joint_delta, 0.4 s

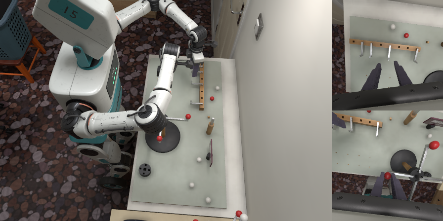R joints 113 8 -94 93 -62 92 -95, 360 17 242, -10 -6 -99, -1 -100 6, 23. L joints 100 43 -99 92 -82 88 -117, 500 223 157, 0 -1 -100, 25 -97 1, 44. Torso joints 380. Base. Camera 414 -648 1235, -4 50 -87, 100 6 0

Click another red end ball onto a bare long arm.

R505543519526510487490477 L501500500500500501500500 B500500500
